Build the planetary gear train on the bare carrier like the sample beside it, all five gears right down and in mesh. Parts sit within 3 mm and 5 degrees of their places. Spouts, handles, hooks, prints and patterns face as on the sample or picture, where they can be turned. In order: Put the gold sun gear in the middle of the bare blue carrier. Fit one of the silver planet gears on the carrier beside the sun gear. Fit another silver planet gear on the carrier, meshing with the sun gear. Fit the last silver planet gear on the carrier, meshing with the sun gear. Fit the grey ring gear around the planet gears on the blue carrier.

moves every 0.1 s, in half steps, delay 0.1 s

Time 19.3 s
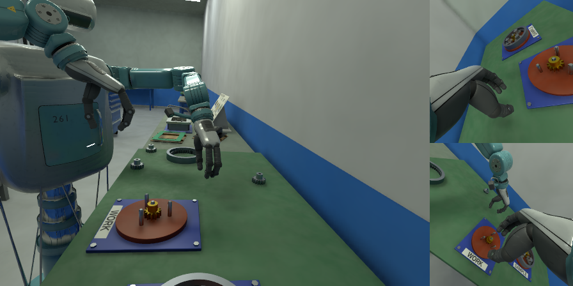C516 R438530382500600500598500521042t515516624i523573625m506575625e371487319 L500560400500600499444500583040t515480624i524426626m507426626e468501491

R490534580500462500500t501511499i500497500m500496499 L584502574500476500500e502500536
R490534580502462500500t500502500i500501500m501500500 L587500576500476500500e501498530
R490534578502462500500 L587498576502476498500e500504526
R490534578500462500500t499496501 L584500574502476498500e501506518
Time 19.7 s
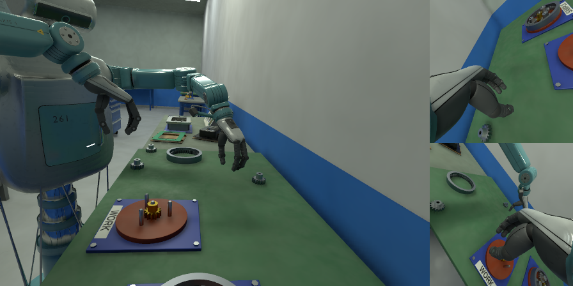C516 R436537400500600500588500547035t516522624i524572625m506572625e382490324 L519560416500600499430500571040t515480624i524426626m507426626e468502498

R490534580500462500500m500501500 L584500574500478500500e500508512
R490534582502462502500 L586502574500478500500e499512504
R491534584502462500500 L582510572502480500500e501516492
R489536585500462500500 L563532555502484500500
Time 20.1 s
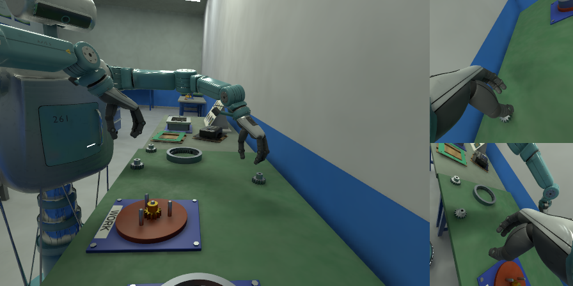C516 R434545417500600500571500570040t515519625i524574625m507574625e394493332 L537561432499600500419500559040t515480624i524426626m507426626e469505499

R489538587500460500500 L542548536500488498500
R488540593502460500500e559524568 L521550517
R488542595502462500500e556522572 L507536507
R488546595500464500500 L502522502500498500500
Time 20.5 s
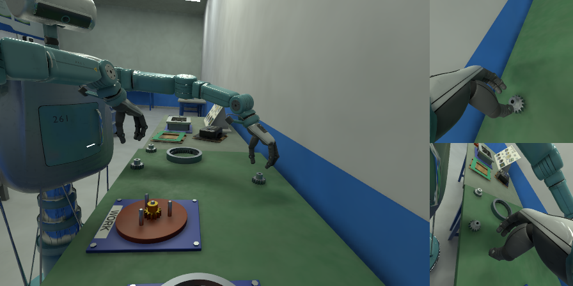C516 R432553437500600500548500588040t515519625i524574625m507574625e407498346 L545570439500600500415500553040t515480624i524426626m507426626e469510497

R487552589500468500500 L500514500
R490560566502472500500 L500508498
R496564539502478500500 L500504498
R498552516502488500500
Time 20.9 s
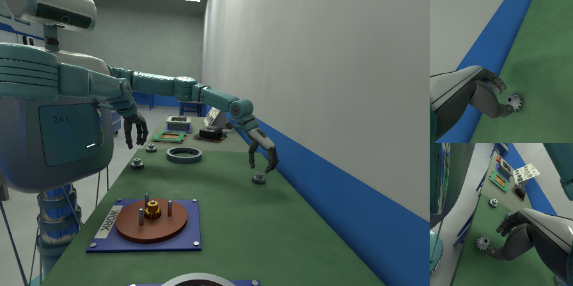C516 R429565453500600500527500596040t515519625i524574625m507574625e414507359 L545572439500600500415500552040t515480624i524426626m507426626e468512496

R499534506500494498500
R500520500500498498500
R500514500
hold
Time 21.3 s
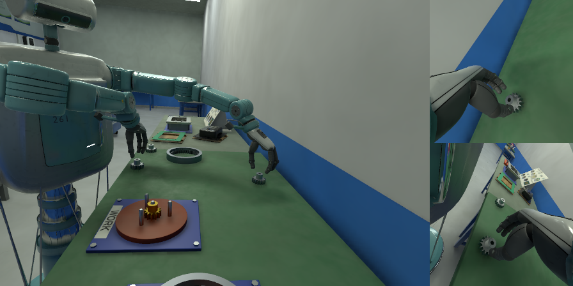C516 R429572454500600500523500597040t515519625i524574625m507574625e414511360 L545572439500600500415500552040t515480624i524426626m507426626e468512496

R500504500
hold
hold
hold
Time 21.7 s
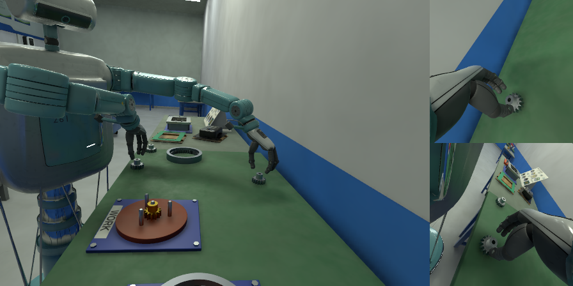C516 R429573454500600500523500597040t515519625i524574625m507574625e414511360 L545572439500600500415500552040t515480624i524426626m507426626e468512496

R502512500 L500512502
R502524502t500505499i500497500m500498500 L500524502502500498500t500496500i500505500m500504500
R500530502t500510499i500492500m500492500 L500530500t500490500i500510500m500509500
R500526500t500513500i500488500m500489500 L500528500t500487500i500514500m500513500
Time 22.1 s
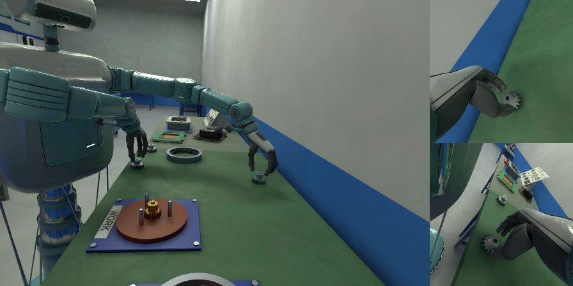C516 R430577455500600500523500597034t515523624i524571625m507572625e414514361 L545576439501600501415500552033t515477625i524430626m507429626e468514496

R500516498t500511500i500488500m500489500 L500516500t500488500i500507500m500512500
R500506500t500502499i500498499m500499499 L500506500t500496500i500507500m500506500
Rt501513496i499494498m499495498 Lt501496498i499505498m499502498
Rt503526489i498489495m499490495 Lt502485495i498510497m499507496
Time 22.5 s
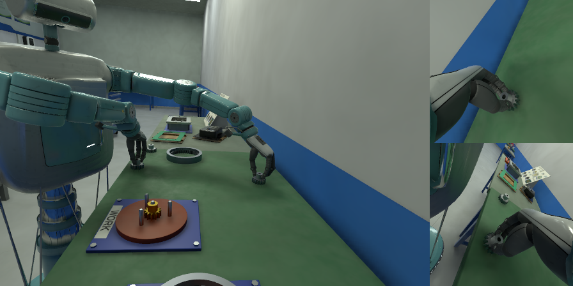C516 R429579454500600500523500597018t515530624i524563625m507564624e414515361 L545578439501600500415501552017t515470625i524438626m507438626e468515495

Rt504533485i497483494m499485493 Lt502483494i498510496
Rt504531486m499485493
Rt504531486i497482494m499484493 Lt502483494m500506497
Lt502482494i498510497m500507497
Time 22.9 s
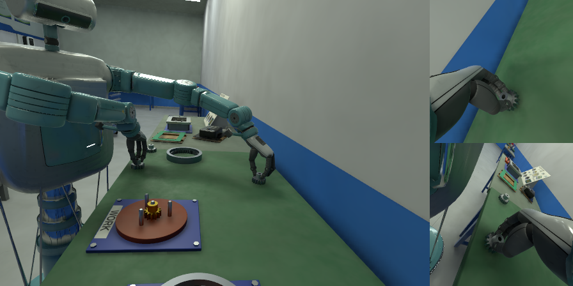C516 R429579455500600500523500597014t515533623i523562625m505563624e414515361 L545579439501600500415500552015t515469624i524439626m506439625e468515495

hold
Rt503530486i498483493 Lt502481493i498511496m500508496
Rt503529487i499485494m501486494 L500496500t502480493i498512496
Rt503528488m501487494 L500486500
Rt502527489i498486495 L500468500500502500500
